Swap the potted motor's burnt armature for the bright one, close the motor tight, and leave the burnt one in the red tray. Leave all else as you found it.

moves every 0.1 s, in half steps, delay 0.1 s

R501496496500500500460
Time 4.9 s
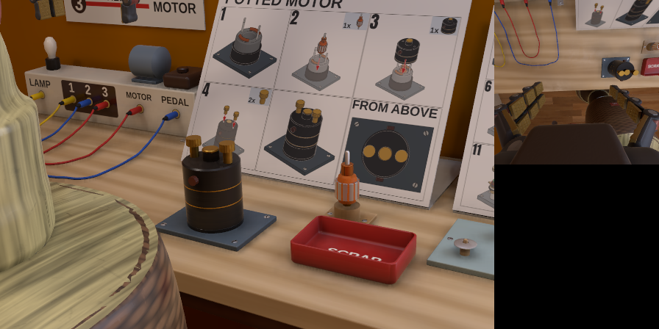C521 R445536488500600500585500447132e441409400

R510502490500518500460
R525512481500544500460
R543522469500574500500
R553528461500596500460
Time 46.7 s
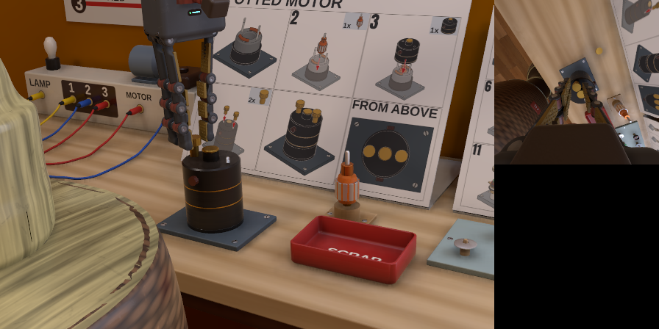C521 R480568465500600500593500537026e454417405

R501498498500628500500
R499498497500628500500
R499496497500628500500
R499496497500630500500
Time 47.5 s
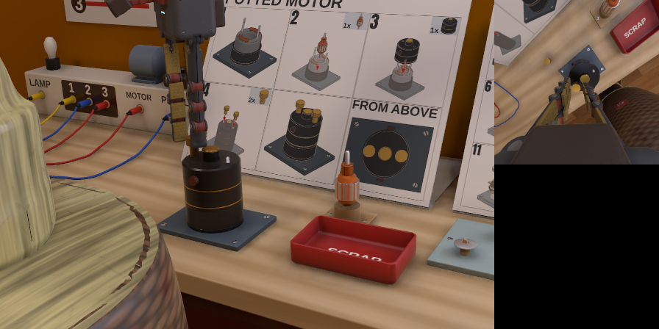C521 R479568465500600500516500401026e454417405

R501496498501630498500
R501496498500628500500
R499498497500628500500
R499498497500628500500
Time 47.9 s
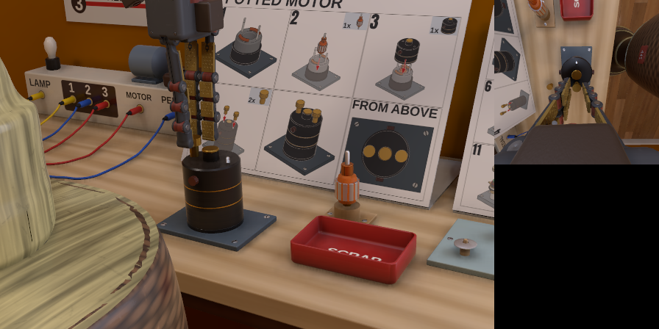C521 R479568465500600500441500419026e454417405

R499498497498628499500
R499496497500630500500
R501496498501620498488
R502496497501574498500
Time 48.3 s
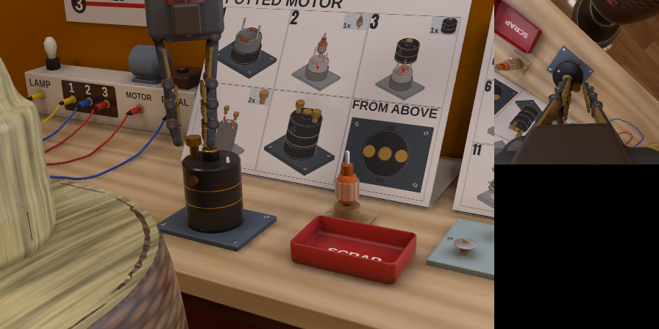C521 R479568465500600500400500496026e454417405

R501498496500514500500
R499498497500448500500
R499498497500400500500
R499496497500376500500
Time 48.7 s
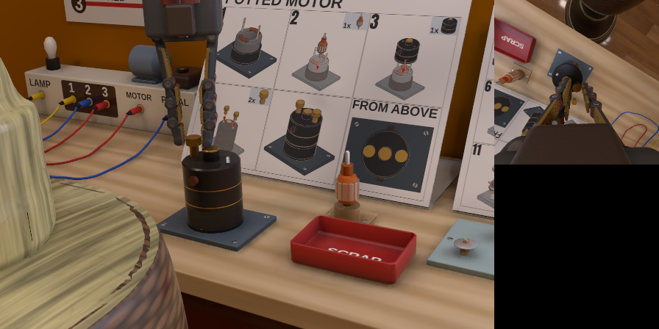C521 R479568465500600500402500483019e454417405

R502496497500372500500
R502496497499372502500
R502496497501370503495
R502496497501370503500
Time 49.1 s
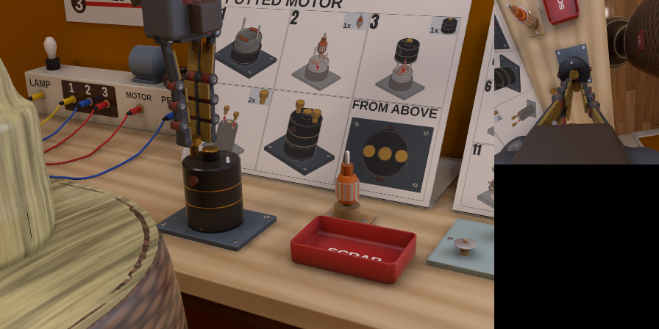C521 R479568465500600500452500412018e454417405

R502496497502372501500
R501496498500372500500
R501496498500370500500
R501496498500370500500
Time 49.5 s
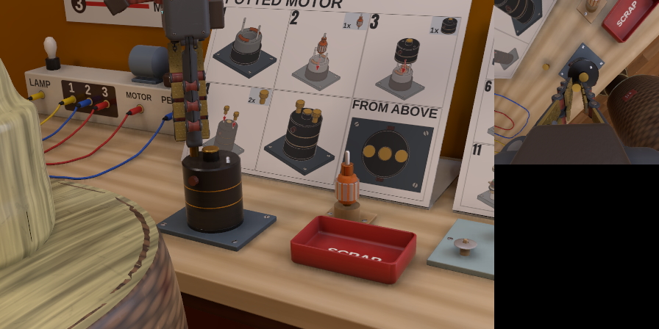C521 R479568465500600500528500404018e454417405

R501496498502372501500
R499496497502372501500
R499496497502372501500
R499496497500370500500
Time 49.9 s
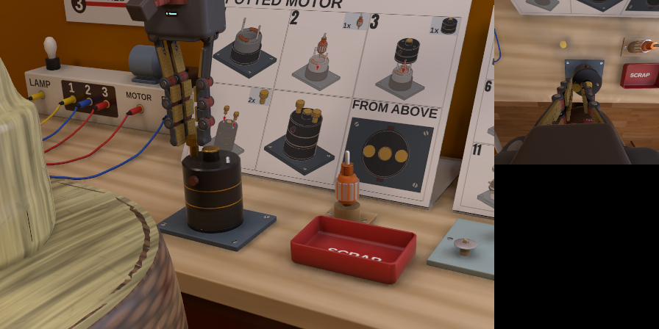C521 R479568465500600500596500473018e454417405

R499496497500370500500
R501496496500372500500
R501496496502372501500
R501496496501372503500
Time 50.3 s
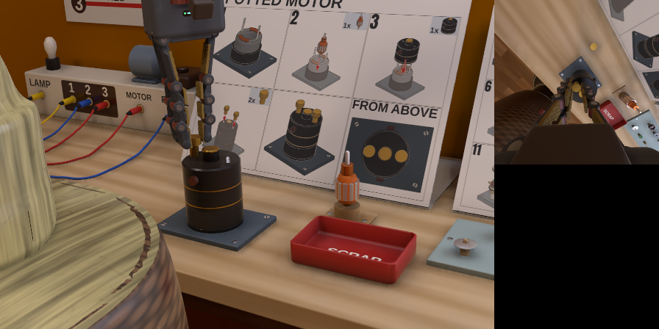C521 R479568465500600500587500549018e454417405

R501496496499372502500
R501496496500370500500
R501496496500370500500
R501496496500372500500
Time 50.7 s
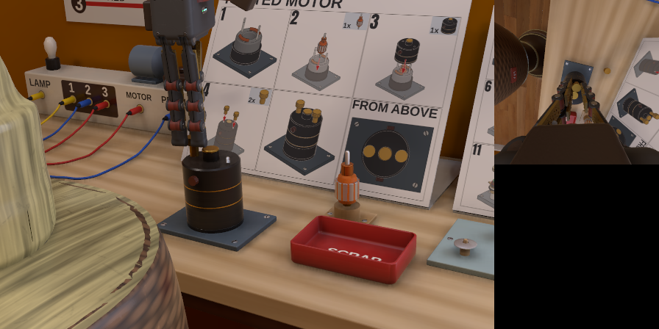C521 R479568465500600500516500599018e454417405

R501496496500372500500
R501496496500370500500
R501496496500380500510
R501496496500426500508
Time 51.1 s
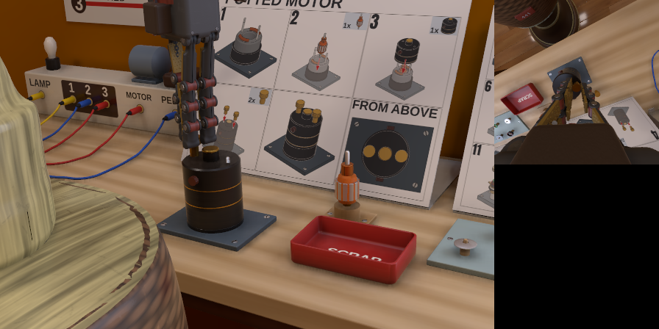C521 R479568465500600500433500574018e454417405

R501496496500478500500
hold
hold
hold
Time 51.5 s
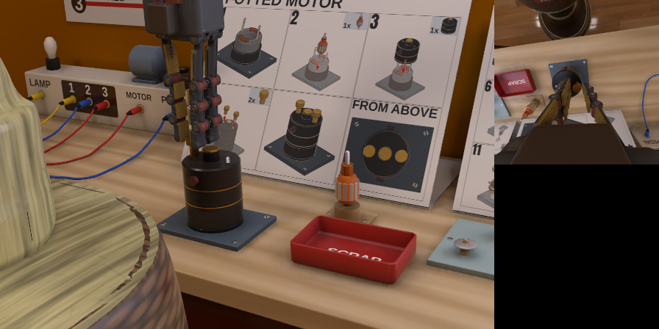C521 R479568465500600500420500560026e454417405

hold
hold
R501496498500550500500
R502496497500600500500
R502498497500628500500
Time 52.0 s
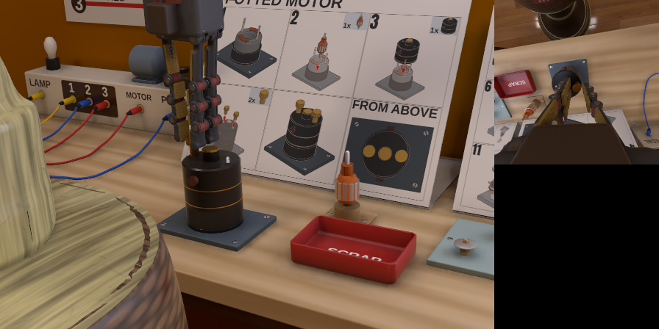C521 R479568465500600500427500568026e454417405

R499498497500628500500
R499498497500628500500
R499496497501628498500
R501496498499630497500
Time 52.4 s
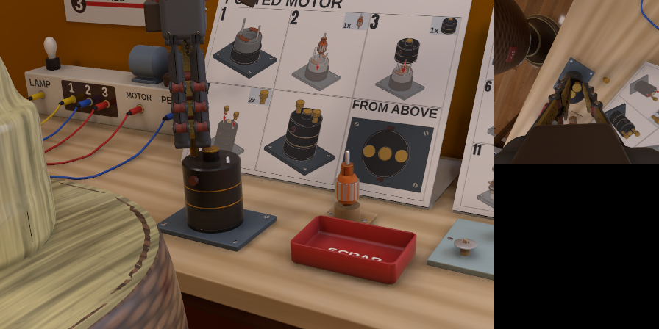C521 R479568465499600500518500598026e454417405

R499496497500630500500
R501498498500628500500
R502498497500628500500
R501498496500628500500
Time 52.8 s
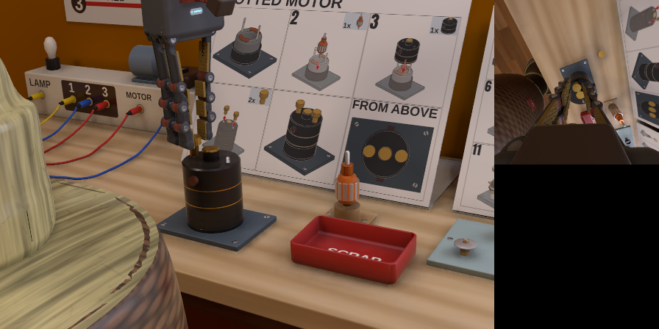C521 R479568465500600500588500547026e454417405

R499496497500630500500
R499496497500630500500
R501496498500628500500
R502498497500628500500
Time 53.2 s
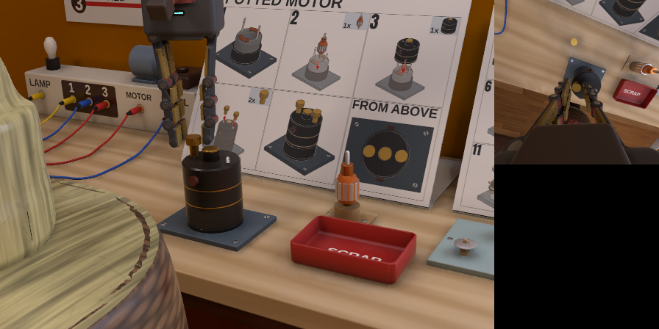C521 R479568465500600500592500460026e454417405

R501498496500628500500
R499496497500628500500
R499496497500628500500
R501496498500630500500
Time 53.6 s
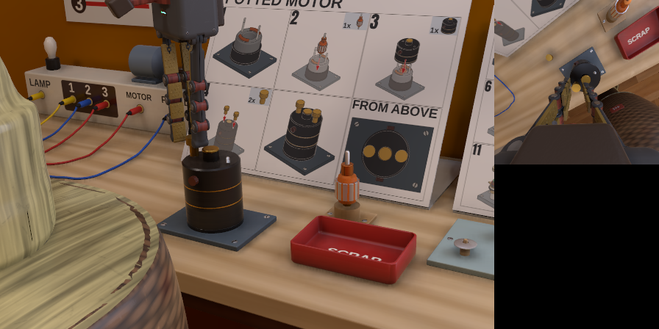C521 R479568465500600500537500407026e454417405

R499498497500630500500
R499498497500628500500
R499498497500628500500
R502496497500628500500
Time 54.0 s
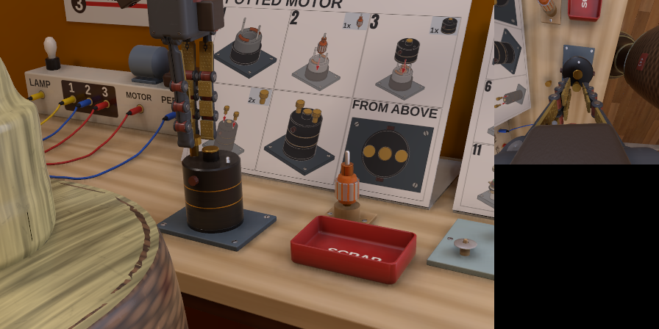C521 R479568465500600500450500413026e454417405

R502496497498628499500
R499496497498628499500
R499498497501620498488
R501498498501574498500
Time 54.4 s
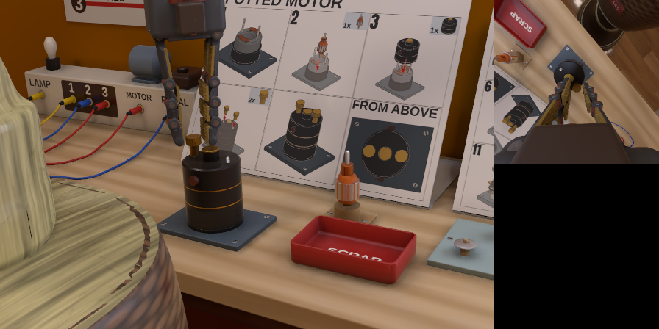C521 R479568465500600500400500495026e454417405

R501498496500514500500
R499496497500448500500
R501496498502400501500
R501496498502376501500
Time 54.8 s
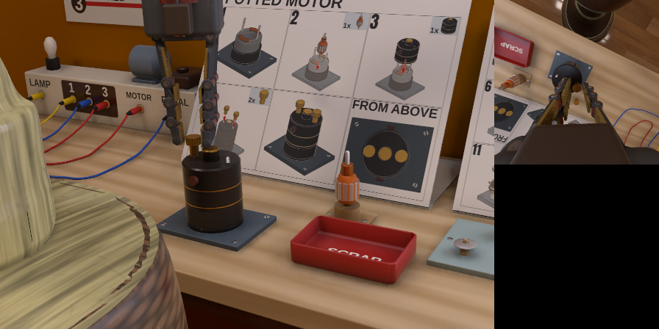C521 R479568465500600500400500493025e454417405

R501498496500372500500
R501498498500372500500
R501496498500372500500
R501496498501372503495
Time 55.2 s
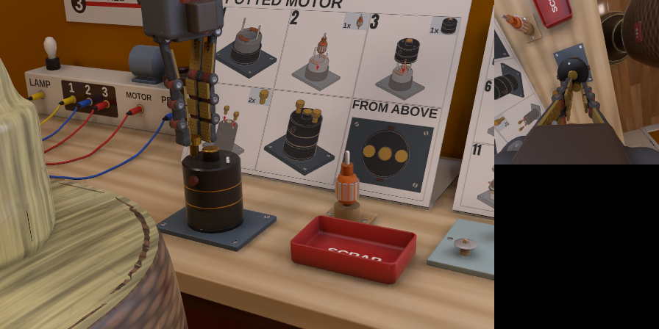C521 R479568465500600500443500418018e454417405

R501496498502372501500
R501496498502370501500
R499496497500370500500
R499496497500372500500
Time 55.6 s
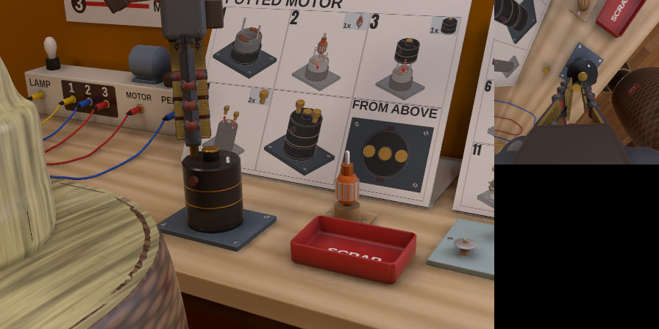C521 R479568465500600500528500404018e454417405

R499496497500372500500
R499496497502370501500
R499496497502370501500
R499496497500372500500
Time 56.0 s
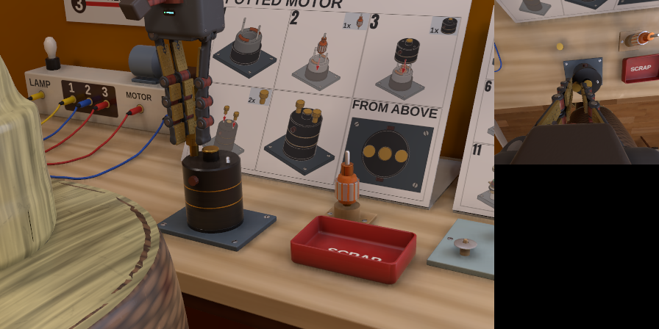C521 R479568465500600500588500452018e454417405

R499496497499372502500
R501496496499372502500
R501496496500372500500
R501498496502372501500
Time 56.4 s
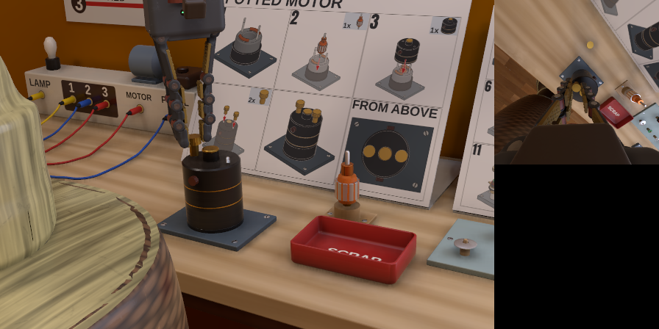C521 R479568465500600500587500549018e454417405

R501498496502370501500
R501498496500370500500
R501498496500370500500
R501498496500372500500
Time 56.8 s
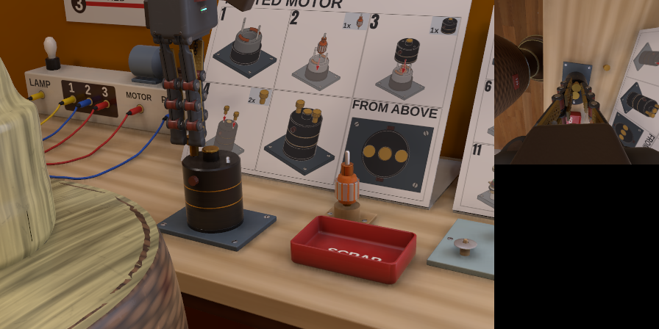C521 R479568465500600500527500596018e454417404

R501498496500372500500
R501498496500370500500
R501498496500380500510
R501498496500426500508
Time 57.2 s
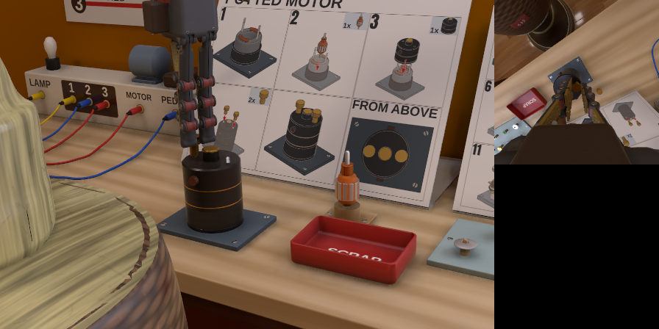C521 R479568465500600500433500574018e454417404

R502498497500478500500
hold
hold
hold
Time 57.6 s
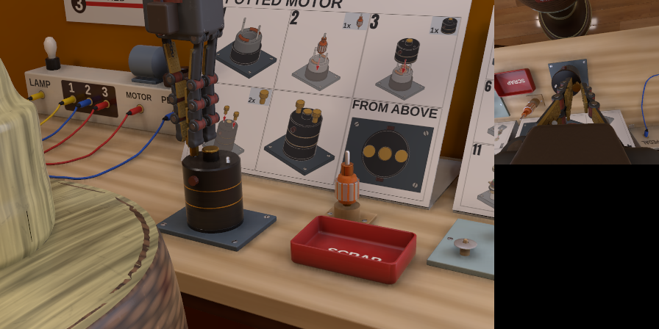C521 R479568465500600500420500560022e454417405

R499496497
hold
hold
hold
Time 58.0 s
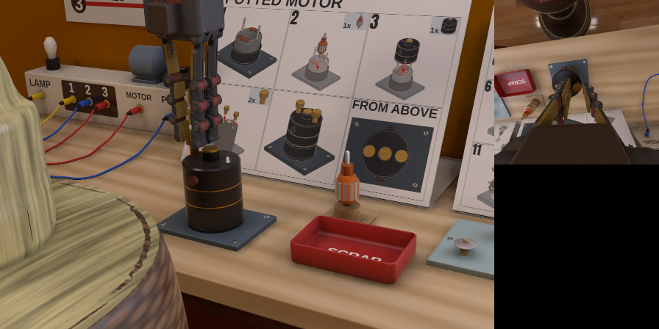C521 R479568465500600500420500560026e454417404

R501498498500550500500
R501498498500600500500
R501496498500628500500
R502496497500628500500
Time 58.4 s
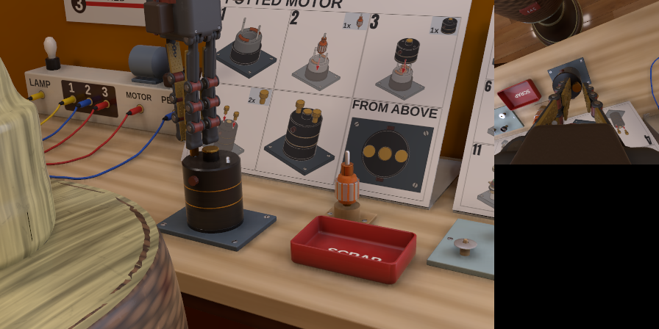C521 R479568465500600500453500588026e454417405

R501496496501628498500
R499498497501628498500
R499498497500630500500
R501498498500630500500
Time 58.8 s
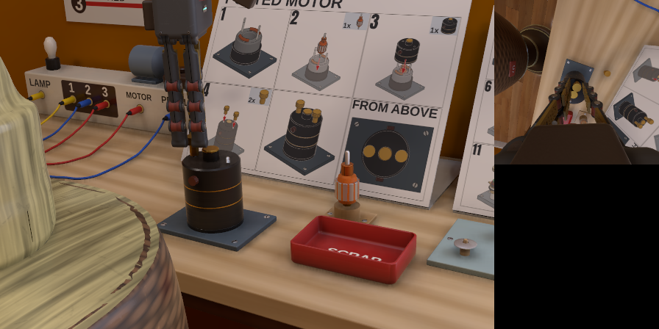C521 R479568465500600500529499596026e454417404

R501496498500628500500
R499496497500628500500
R501496496500628500500
R501498496500630500500
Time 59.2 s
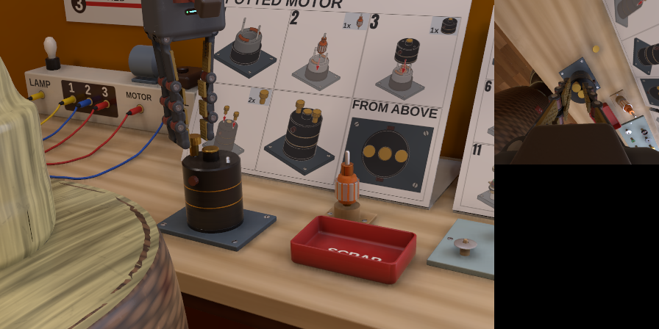C521 R479568465500600500597500526026e454417404

R501498498500630500500
R499498497500628500500
R499496497500628500500
R501496496500628500500
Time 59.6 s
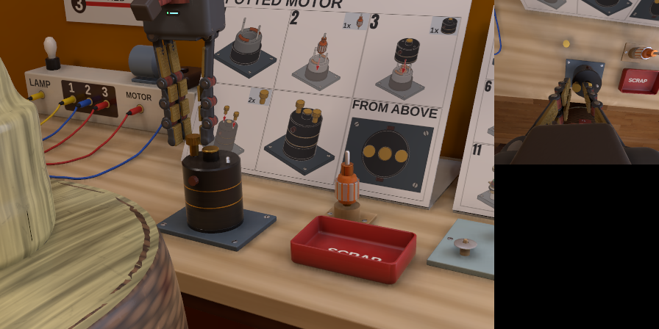C521 R479568465500600500581500441026e454417404

R502496497500628500500
R501498498500628500500
R501498498500630500500
R499498497500630500500
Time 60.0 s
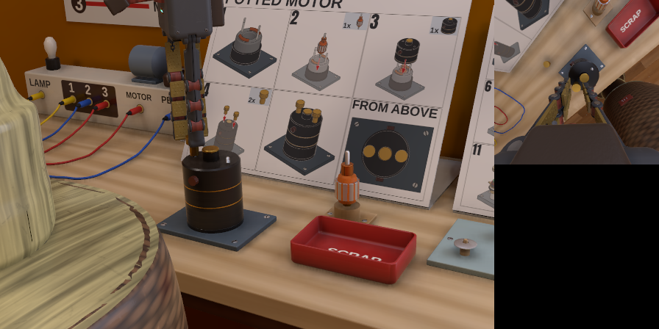C521 R479568465500600500516500401026e454417405

R499496497500628500500
R499496497500628500500
R501496498500628500500
R502498497501628498500
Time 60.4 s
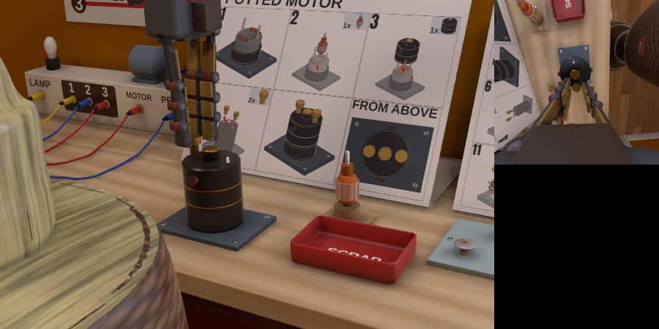C521 R479568465500600500432500426026e454417405

R501498498501628498500
R499496497500620500488
R499496497500574500500
R501496496500514500500
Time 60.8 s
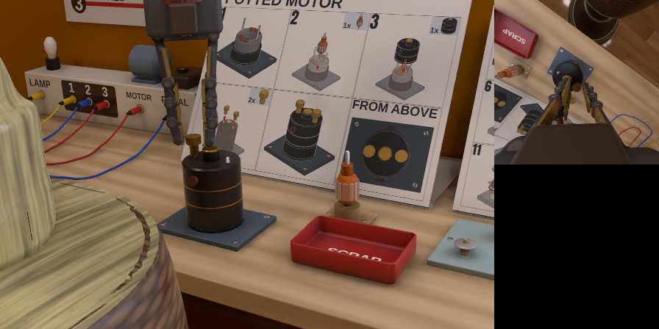C521 R479568465500600500401499513026e454417404

R499498497500448500500
R499498497500402500500
R501498498500376500500
R502498497500370500500
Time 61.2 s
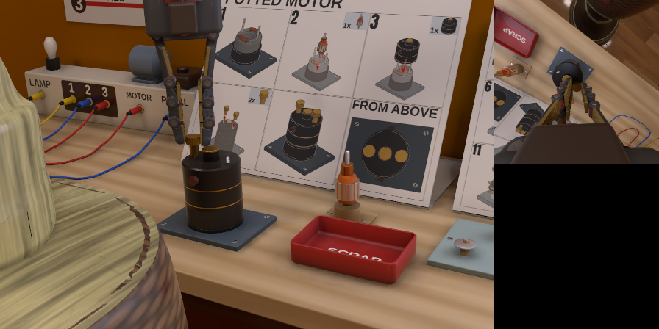C521 R479568465500600500404500472018e454417405

R502496497502372501500
R502496497502372501495
R502496497500372500500
R501496498500370500500
